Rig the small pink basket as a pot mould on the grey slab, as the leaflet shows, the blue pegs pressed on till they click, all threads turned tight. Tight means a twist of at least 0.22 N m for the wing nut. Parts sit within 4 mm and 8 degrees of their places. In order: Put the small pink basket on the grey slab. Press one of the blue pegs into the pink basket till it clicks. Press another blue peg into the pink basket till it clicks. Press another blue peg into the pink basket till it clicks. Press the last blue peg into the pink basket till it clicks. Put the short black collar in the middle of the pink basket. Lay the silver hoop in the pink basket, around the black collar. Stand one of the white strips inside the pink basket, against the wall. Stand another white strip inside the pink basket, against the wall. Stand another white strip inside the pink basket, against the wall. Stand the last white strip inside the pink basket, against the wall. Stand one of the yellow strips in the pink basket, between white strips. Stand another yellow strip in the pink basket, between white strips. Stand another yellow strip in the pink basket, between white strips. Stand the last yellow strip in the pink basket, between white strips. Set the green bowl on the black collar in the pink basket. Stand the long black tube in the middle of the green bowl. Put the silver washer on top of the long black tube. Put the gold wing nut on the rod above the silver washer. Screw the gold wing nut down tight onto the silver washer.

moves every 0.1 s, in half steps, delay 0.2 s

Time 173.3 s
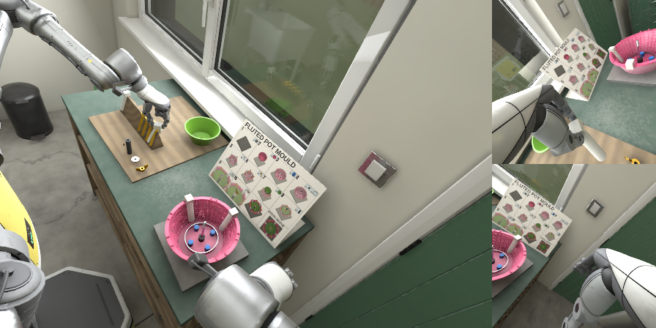C544 R530634293500600500579500561104t509490633i525612635m506613635r489613631e462587205 L450661443499600500400499499010t516467634i517431635m507452568r489454560e339587462

L565486394499526499500t505464484e602476486
L565484394499526499500t505464484e603474477
L565484394499526499500t505464484e605482472
L564484396499526499500t505464484e603484466
L565482394499526499500t505464484e603486460
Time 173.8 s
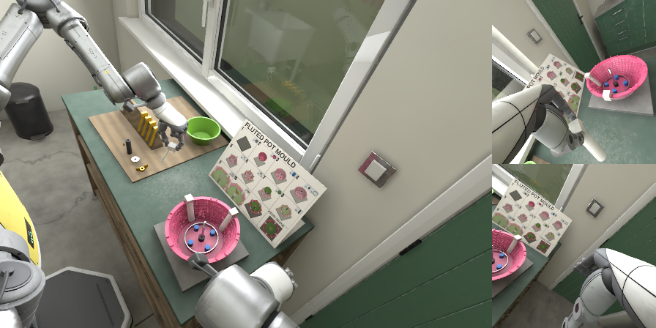C544 R530634293500600500579500561104t509490633i525612635m506613635r489613631e462587205 L469657414499600500403499524010t516467634i517431635m507452568r489454560e365581459

L567484396499524499500t505464484e600490455
L565484397499524499500t505464484e598494449
L564484396499526499500t505464484e596500445
L564482396500526497500t505464484e594508442
L565482397500526497500t505464484e591516439
